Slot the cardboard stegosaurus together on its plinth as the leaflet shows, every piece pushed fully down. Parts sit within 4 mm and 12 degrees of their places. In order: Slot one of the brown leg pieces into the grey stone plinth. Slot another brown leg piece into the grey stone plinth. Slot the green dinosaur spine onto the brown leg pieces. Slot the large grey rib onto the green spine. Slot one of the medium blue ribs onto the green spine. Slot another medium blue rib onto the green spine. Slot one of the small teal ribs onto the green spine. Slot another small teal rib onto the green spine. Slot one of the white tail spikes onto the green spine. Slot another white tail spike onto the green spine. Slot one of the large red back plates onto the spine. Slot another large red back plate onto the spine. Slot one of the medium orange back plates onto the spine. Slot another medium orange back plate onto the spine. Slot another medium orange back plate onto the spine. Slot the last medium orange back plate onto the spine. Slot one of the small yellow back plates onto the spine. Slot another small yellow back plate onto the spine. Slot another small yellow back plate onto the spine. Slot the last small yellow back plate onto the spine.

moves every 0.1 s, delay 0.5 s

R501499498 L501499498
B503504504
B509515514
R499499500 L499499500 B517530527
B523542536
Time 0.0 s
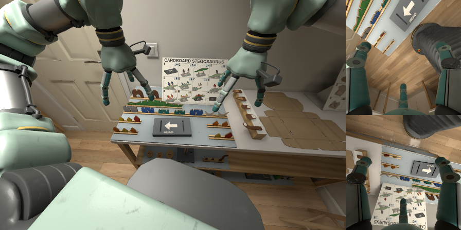C548 R549561326500600500406500535143t500418647i571541647m429541647e603517284 L463560333500600500594500465142t500582647i571459647m429459647e397524323

B526546540
B524542537
B518531528
B509516514
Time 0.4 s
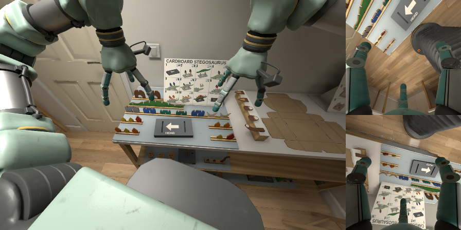C548 R548561327499600500406499535143t500418647i571541647m429541647e602517284 L462559333499600501594501465142t500582647i571459647m429459647e397525325

hold
hold
hold
hold
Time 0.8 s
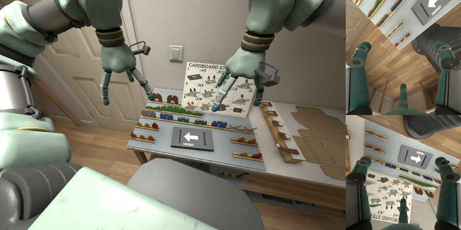C549 R549561326501600499406501535143t500418647i571541647m429541647e606516279 L463561332501600499594499465142t500582647i571459647m429459647e401525320

hold
L496501503
hold
hold
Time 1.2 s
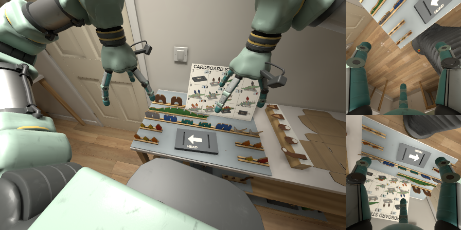C548 R549561325499600500406499535143t500418647i571541647m429541647e603517284 L463559332500600501594501465142t500582647i571459647m429459647e397524325

hold
hold
hold
hold
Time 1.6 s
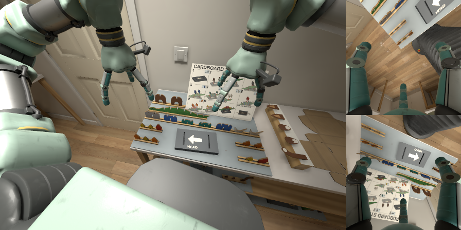C548 R549561326500600499406500535143t500418647i571541647m429541647e603517283 L463561333500600499594499465142t500582647i571459647m429459647e398525322

R506504501500499500500t500507500i494496500m506496500 L501505506500499500500t500492500i493504500m507504500
R513509501500497500500t500512500i490494500m510494500 L504510513500497500500t500488500i489506500m511506500
R521515503500492500500t500511500i490494500m510494500 L507517522500494500500t500489500i490506500m510506500
R524517504500488500500t500509499i491495499m509495499 L508521528500490500500t500491500i491505500m509505500
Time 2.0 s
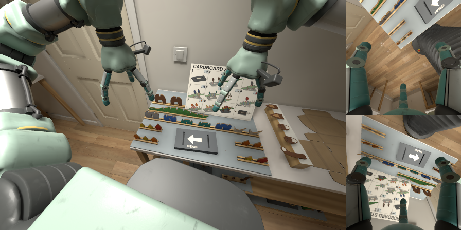C548 R549561326500600500406500535143t500418647i571541647m429541647e603517284 L463560333500600500594500465142t500582647i571459647m429459647e397524323

R525518505500484500500t500506500i491495500m509495500 L507523530500486500500t500494500i490506500m510506500
R523517505501482500500t500505500i490495500m510495500 L506522529501482500500t500495500i490506500m510506500
R520516504500481500500t500506500i490494500m510494500 L505520527501480500500t500495500i491505500m509505500
R519514503500480500500t500507500i490494500m510494500 L506519525501480500500t500493500i490506500m510506500
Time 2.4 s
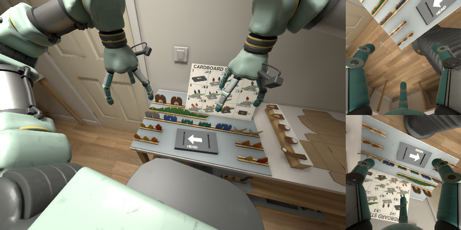C548 R551563327500600500406500533130t500427647i563536647m437536647e604517283 L463562335500600500594500467129t500573647i563464647m437464647e398525324

R518513503500480500500t500508500i490494500m510494500 L506518524501480500500t500492500i490506500m510506500
R518513503501480500500t500508500i490494500m510494500 L506518523501480500500t500492500i490506500m510506500
R518513503501480500500t500508500i490494500m510494500 L505517523501479500500t500492500i490506500m510506500
R518513503500480500500t500508500i490494500m510494500 L505517523500479500500t500492500i490506500m510506500
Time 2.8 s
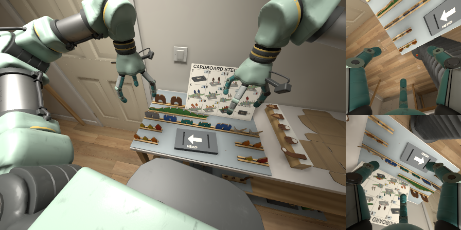C548 R559569329500600500401500516108t500435647i552530647m448530647e608521281 L465570346500600499599500483106t500565647i551470647m449470647e400529326

R518513503500480500500t500509500i489494500m511494500 L505517522500479500500t500491500i489506500m511506500
R517513503500480500500t500511500i489494500m511494500 L506517522500479500500t500490500i489506500m511506500
R517513503500480500500t500512500i489494500m511494500 L505517523501479500500t500488500i489506500m511506500
R517513503500480500500t500512500i489494500m511494500 L506517523501480500500t500488500i489507500m511506500
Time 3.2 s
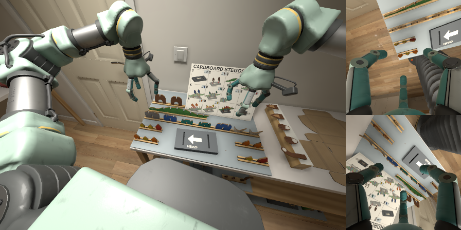C548 R564574330500600500400500492083t500445647i540523647m460523647e612523279 L467577354500600500600500507083t500555647i540477647m460477647e403533329

R517513504500480500500t500512500i493496500m507496500 L505517523501480500500t500487500i495503500m505503500
R517513504501480500500t500513500i495497500m505497500 L505518523501480500500t500487499i494503499m505503499
R518513503501480500500t500513500i496498500m504498500 L505518522500479500500t500487499m504502499
R518513503501480500500t500503499i495497498m505497498 L505517523500479500500t500497499i494504498m506504498
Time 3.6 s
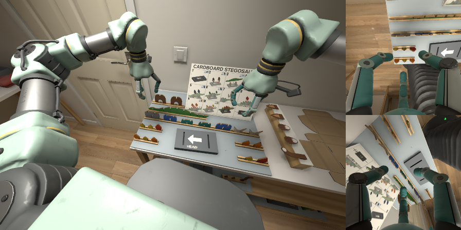C548 R570579332500600500405500469057t500457647i528516647m472516647e614525277 L469583362500600499595500531057t500544647i528484647m472484647e406537332

R518512503500480500500t500510495i484491492m516490492 L505517522500479500500t500490496i483510492m517510492
R517513503500480500500t500503499i496498498m504498498 L506517523501480500500t500498500i500501500m501500500
R517513503500480500500t500512496i489493494m511494494 L505517523501480500500t500490497i491505495m509505495
R517513503501480500500t500516494i485491490m515492490 L505517523501480500500t500502502i508495504m492495504
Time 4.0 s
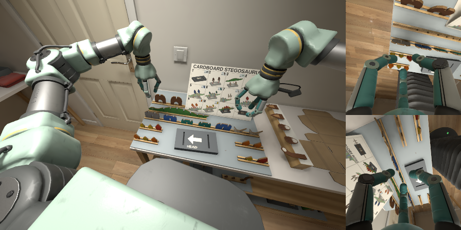C548 R576584334500600500415500447033t500472647i520511647m480511647e616527276 L470590371500600500585500553034t500528647i520488647m480488647e410541335

R518513503501480500500t500496502i506503503m494503503 L505517522501479500500t500499500i499500500m501501500
R517513504501480500500t500492505i511507506m489507506 L505518522501479500500t500503503i507496504m492496504
R518513504500480500500t500491505i511508506m489508506 L505518524501479500500t500501501
R518514504500480499500 L505518525500479500500
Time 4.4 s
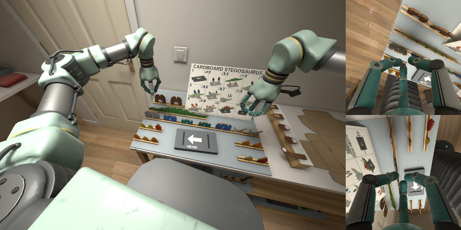C548 R582589335500600500430500429013t500480644i510506643m490506643e618529275 L472596379500600500570500572015t500520645i511494643m489493643e414545337

R519514504500481499500 L506520527500480500500
R520515504500482500500 L506521528500482500500
R521516504500484500500 L506522528501485500500
R521516504500487500500 L506520527501489500500
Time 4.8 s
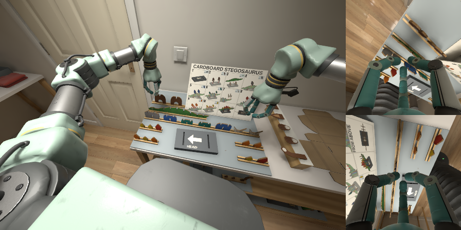C548 R588593337500600500448500414017t500481646i513507645m487507645e620531274 L473602387500600500550500586019t500520646i514492645m486492645e420549339

R519515503501491500500 L505517522501493500500
R515512503 L504512516
R509507501 L502506509
hold
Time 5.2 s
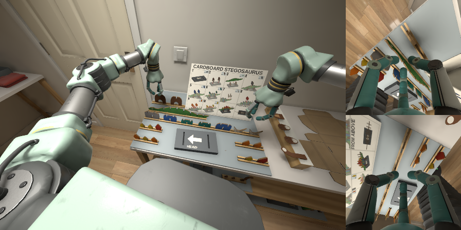C548 R594599339500600500469500405024t500480647i517510646m483510646e621534273 L475610397500600499529500596024t500520646i517490647m482490647e429553342

hold
hold
hold
R500498499
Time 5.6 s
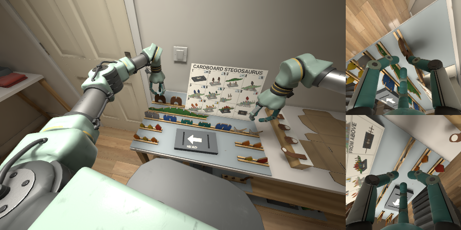C548 R600604340500600500479500402024t500480647i517510646m483510646e621537273 L477616404501600500521500598024t500520646i517490647m482490647e439556344

hold
L500498497
L500497496
hold
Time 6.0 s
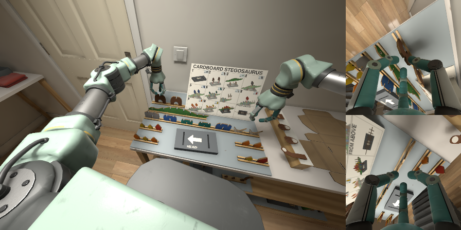C548 R601604340500600500479500402024t500480647i517510646m483510646e622537273 L477616405500600500521500598024t500520646i517490647m482490647e440557344

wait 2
L500504498500499500500
L500511498
L500521498
L500525498
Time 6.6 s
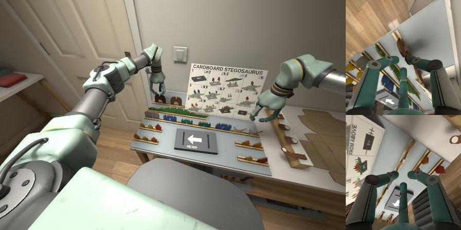C548 R601604341500600500479500402024t500480647i517510646m483510646e622537273 L477616405500600500521500598024t500520646i517490647m482490647e440557344

L500524498
L500518498
L499510498
hold
hold
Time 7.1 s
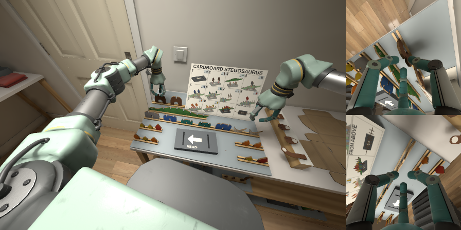C548 R601604341500600500479500402024t500480647i517510646m483510646e622537273 L477619405500600500520500598024t500520646i517490647m482490647e440559344

L500498498
hold
Lt500497500i496502500m504502500
L500498499t500496500
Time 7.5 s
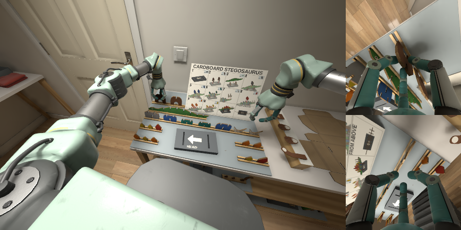C548 R601604341500600500479500402024t500480647i517510646m483510646e622537273 L477626405500600500520500598024t500520646i517490647m482490647e441563343

L501497500500500501500t500496500i495503500m505502500
Lt500496500i495503500m505503500
Lt500496500i495503500m505503500
Lt500496501m505503500
Lt500496501
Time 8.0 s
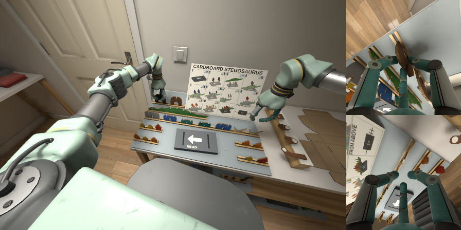C548 R601604341500600500479500402024t500480647i517510646m483510646e622537273 L477627405500600500520500598021t500519646i515491647m484491647e441563343

Lt500491495i488507492m512507492
Lt500482488i477514482m522514482
Lm520513484
Lt500483490i483512487m516512488
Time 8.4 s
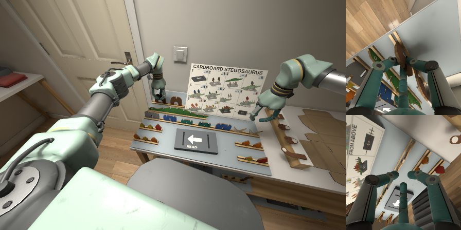C548 R601604341500600500479500402024t500480647i517510646m483510646e622537273 L478626405500600500520500598010t500514646i510494647m489494647e442562344

L499497498t500479487i478515482m521514483
L499494498t500477485i475517479m524516480
L500485497t500476485
L502476495500501500500t500477485i474516477m525516478
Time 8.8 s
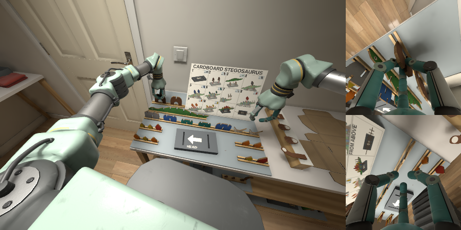C548 R601604341500600500479500402024t500480647i517510646m483510646e622537273 L478626405500600500520500598002t500512646i506495645m494495644e442562344

L508465487501504499500t500477486i474516478e493488501
L516458478502507498500t500478486i475516478m525515479
L524459467503513496500i475516479
L529465461503518495500m524515480
L531474458503522494500t500479487i476515479
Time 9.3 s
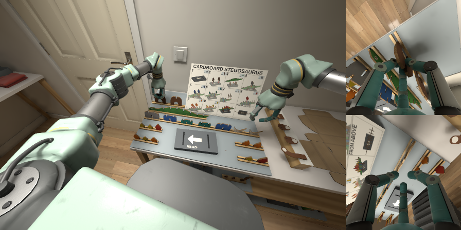C548 R601604340500600500479500402024t500480647i517510646m483510646e622537273 L477625405500600500520500598001t500512645i505496644m495496644e442562344

L532481458503523494500
L531485459504524494500
L531488460504524493500i476515480
L530491459504524493500m523515481
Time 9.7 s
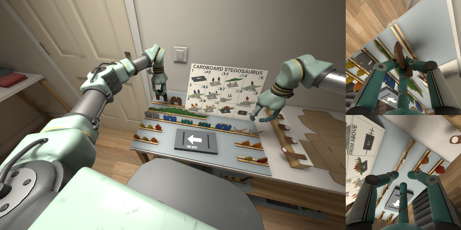C548 R601604340500600500479500402024t500480647i517510646m483510646e622537273 L482613400501600502527498596001t500512645i505496644m495496644e436557343

L531493459504523493500
L531494459504523494500
L531495460504523494500
L531497459504524494500
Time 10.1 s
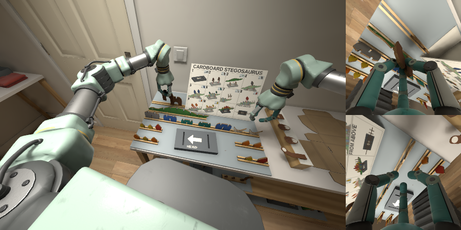C548 R601604341500600500479500402024t500480647i517510646m483510646e622537273 L493606386509599505551491586001t500512645i505496645m495496644e430556342

L531499459504524493500
L531500459504524493500
L531501460504524493500
L531503460504524494500
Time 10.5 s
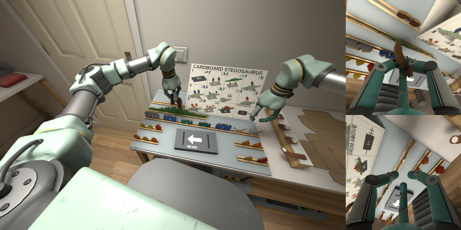C548 R601604341500600500479500402024t500480647i517510646m483510646e622537273 L503603373518598507571482568001t500512645i505496645m495496644e429557342

L531504460504523494500
L531506460504523494500e520517501
L531508460504523493500
L533513457504523493500
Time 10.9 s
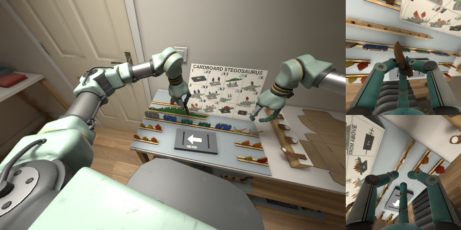C548 R601604341500600500479500402024t500480647i517510646m483510646e622537273 L514603360527596505585474545001t500512645i505496645m494496644e431560342

L534518456504522494500
L531525458503517495500
L526530466502512497500
L516529478
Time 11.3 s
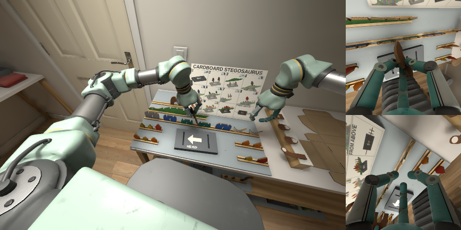C548 R601604341500600500479500402024t500480647i517510646m483510646e622537273 L525605346534594502592466519001t500512645i505496645m494496644e436564343

R499499499 L508524488
L501515496
L499507498500500499500
hold
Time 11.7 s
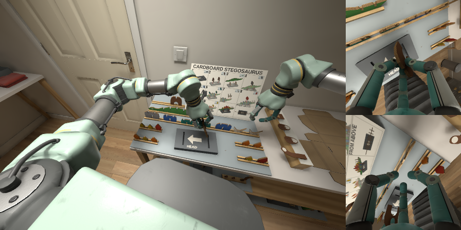C548 R601604341500600500479500402024t500480647i517510646m483510646e622537273 L537610332541591496591459493001t500512645i505496645m494496644e445571343

hold
hold
hold
hold
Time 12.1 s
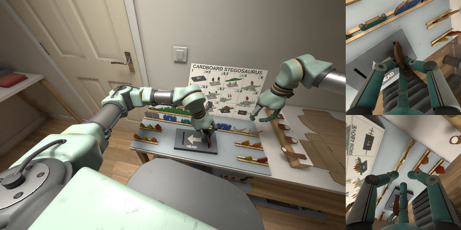C548 R601604341500600500479500402024t500480647i517510646m483510646e621537273 L541619327541591495590458488001t500512645i505496645m494496644e448577341

L499499500
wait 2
L498501500501500499500
L496504501
L495506501
L495506500501500499500
L495504500
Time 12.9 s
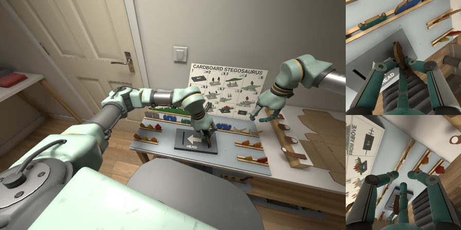C548 R601604341500600500479500402024t500480647i517510646m483510646e621537273 L541620327542591495590458488001t500512645i505496645m494496644e448578341

L495502499
L495501500
L497500499500501501500
L502498499501500508500
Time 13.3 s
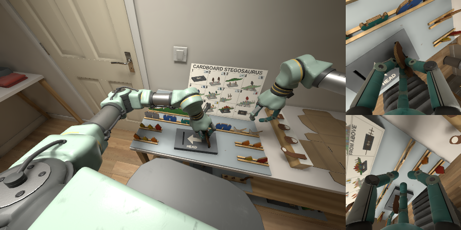C548 R601604341500600500479500402024t500480647i517510646m483510646e621537273 L540622327543590495589457488001t500512645i505496645m494496644e447579341

L508495498502500516500
L513494497503500522500
L516495497504500525500
L517499497504500525500
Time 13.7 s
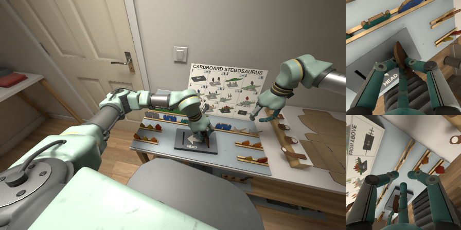C548 R601604341500600500479500402024t500480647i517510646m483510646e621537273 L539623327543590496589457487001t500512645i505496645m494496644e445580340

L516502497504500524500t500479488
L511506498502500517500
L505508500
L500508502
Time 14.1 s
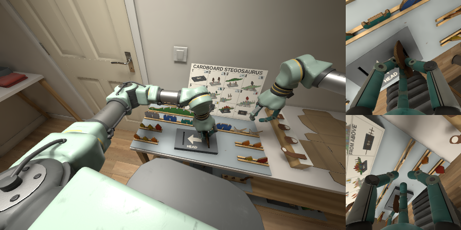C548 R601604341500600500479500402024t500480647i517510646m483510646e622537273 L541622327527596498595473486001t500512645i505496645m494496644e454573342

Li477515481m523514481
Lt500480488
Li478515481
hold
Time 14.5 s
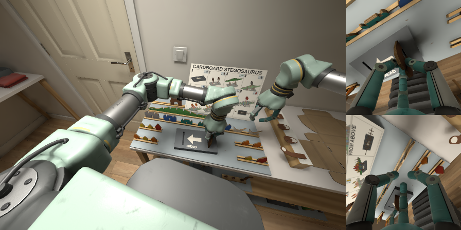C548 R601604341500600500479500402024t500480647i517510646m483510646e621537274 L545622326502600501599498485001t500512645i504496644m494496644e474562342

hold
L499497498500500500500
L498493495
L498488495
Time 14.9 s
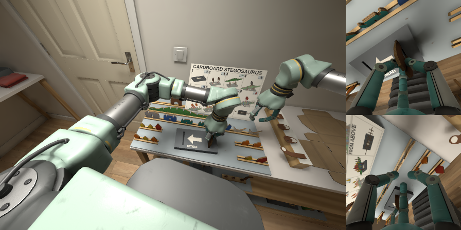C548 R601604341500600500479500402024t500480647i517510646m483510646e621537274 L546623326501600501599499485001t500512645i504496644m494496644e477562341

L499486496
L499485498
L499486499
L499489499
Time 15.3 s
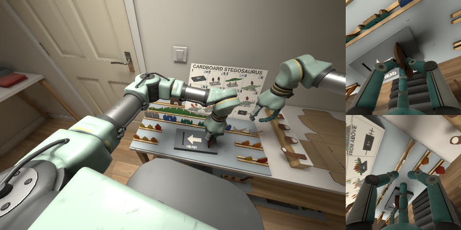C548 R601605341500600500479500402024t500480647i517510646m483510646e621537273 L545624326501600501599499486001t500512645i505496645m494496644e476562340

hold
hold
hold
L497493500499500498500
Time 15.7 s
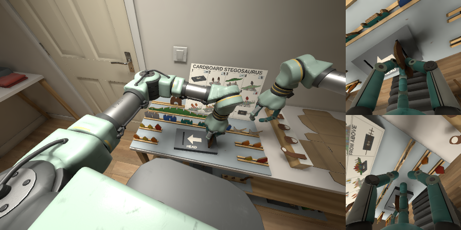C548 R601604341500600500479500402024t500480647i517510646m483510646e621537273 L545620325501600501599499486001t500512645i504496644m494496644e476560341

L496489500499500495500
L492488501497501488500e472513506
L489492502496501483500
L486499503495501479500
L486503504495500477500
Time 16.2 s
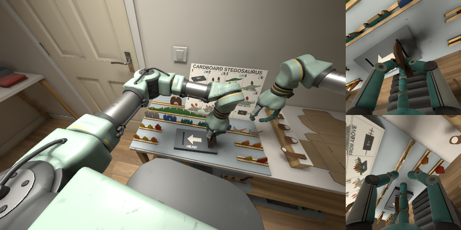C548 R601604341500600500479500402024t500480647i517510646m483510646e621537273 L546618325501600501599499485001t500512645i504496644m494496644e477558341

L488506503496500478500
L490507502496500481500m523514482
L494509501497501486500
L496511500498501491500
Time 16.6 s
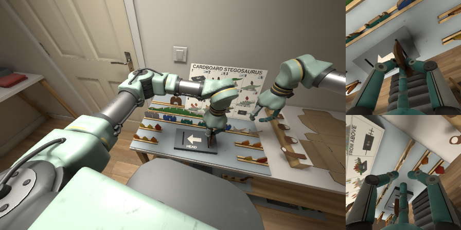C548 R601604341500600500479500402024t500480647i517510646m483510646e621537273 L544615326511599498598489485001t500512645i504496644m494496644e469561342

L498509499
hold
Li478515481
Lm522514482
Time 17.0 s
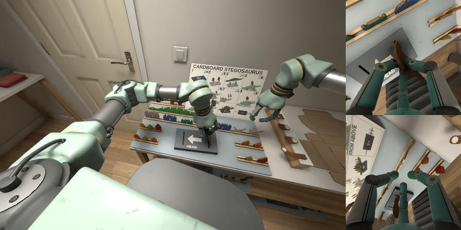C548 R601604341500600500479500402024t500480647i517510646m483510646e622537273 L541617327536593493592464486001t500512645i504496644m494496644e452573342

hold
Li478514482
L499501500
L499504500
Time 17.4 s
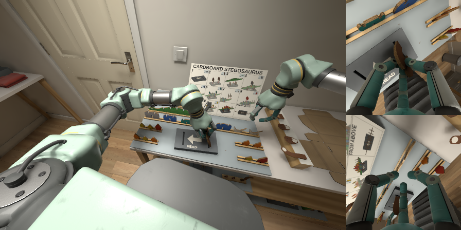C548 R601604341500600500479500402024t500480647i517510646m483510646e621537273 L541620327543590491589456486001t500512645i504496644m494496644e447578341

L498506500
L497506500
L496504500500499500500
L495503499
L495501499
L496500499500500501500
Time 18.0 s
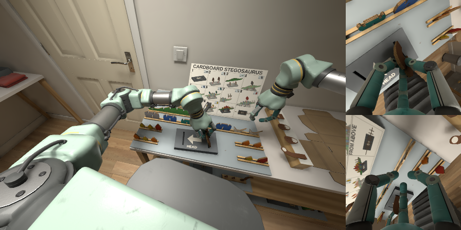C548 R601604341500600500479500402024t500480647i517510646m483510646e621537273 L541621327543590491589456486001t500512645i504496645m494496644e447579340

L502497499501500508500
L508495498502500515500t500481489
L514494497503500522500
L516495497504500524500
